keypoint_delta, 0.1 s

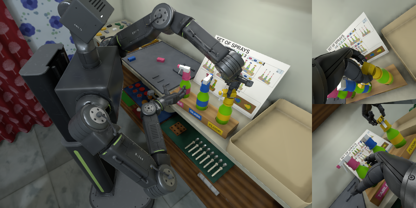R 67 585 697, 18 0 98, 98 0 -18, 81, tips 13 -11 103, 18 89 104, 3 89 105, -10 90 102, -23 85 87. L 295 517 573, 0 100 0, -64 0 -77, 40, tips 13 -13 104, 20 -65 105, 5 -66 106, -9 -34 56, -18 -33 50. Base. Camera 1569, -3 71 70, 100 4 0

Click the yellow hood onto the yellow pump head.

R500500500499500500499500500t500500500i500501500m500500500r500501500l500502499 L499502500504499504497499495t500499500i500502500m500506500r500500500l500500500 B500500500
